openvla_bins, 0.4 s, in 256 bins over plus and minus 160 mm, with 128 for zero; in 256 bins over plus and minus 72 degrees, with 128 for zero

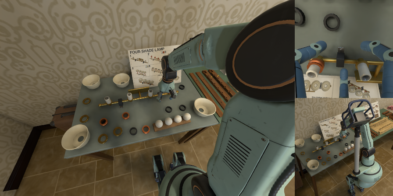R 108 -9 645, 0 59 81, -97 -19 14, 73, tips 0 -45 146, 38 22 146, -39 23 146. Base. Head -6 54. Camera 635, 0 -59 -81

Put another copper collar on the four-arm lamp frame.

90 177 93 128 136 140 129 128 128 128 128 128 128 129 127 128 128 128 128 128 128
